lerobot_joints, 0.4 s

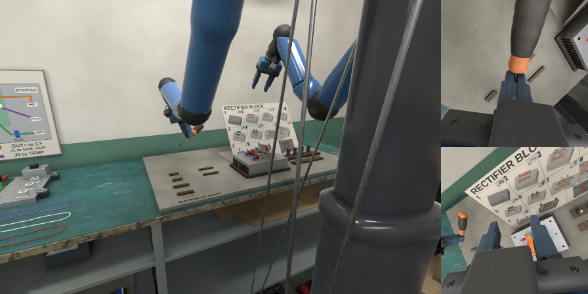R joints -20 28 119 0 -114 26, 578 -35 372, 51 19 -84, -3 -97 -24, 48. L joints 17 28 80 21 -113 -46, 570 290 166, -1 -35 -94, -59 -76 28, 5. Torso joints 832. Base. Camera -381 306 386, 95 -16 -28, -17 -99 -1
{"right_j1.pos": -20.0, "right_j2.pos": 28.1, "right_j3.pos": 118.6, "right_j4.pos": 0.0, "right_j5.pos": -113.7, "right_j6.pos": 25.6, "right_grip.pos": 51, "left_j1.pos": 17.2, "left_j2.pos": 27.7, "left_j3.pos": 80.3, "left_j4.pos": 21.0, "left_j5.pos": -113.2, "left_j6.pos": -45.7, "left_grip.pos": 5, "t1.pos": 832.2, "forward.pos": 0.0, "left.pos": 0.0, "turn_left.pos": 0.0}

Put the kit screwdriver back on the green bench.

{"right_j1.pos": -20.0, "right_j2.pos": 28.1, "right_j3.pos": 118.7, "right_j4.pos": 0.0, "right_j5.pos": -113.7, "right_j6.pos": 25.6, "right_grip.pos": 51, "left_j1.pos": 21.8, "left_j2.pos": 35.8, "left_j3.pos": 60.5, "left_j4.pos": 8.0, "left_j5.pos": -99.6, "left_j6.pos": -28.3, "left_grip.pos": 0, "t1.pos": 832.2, "forward.pos": 0.1, "left.pos": 0.0, "turn_left.pos": 0.0}
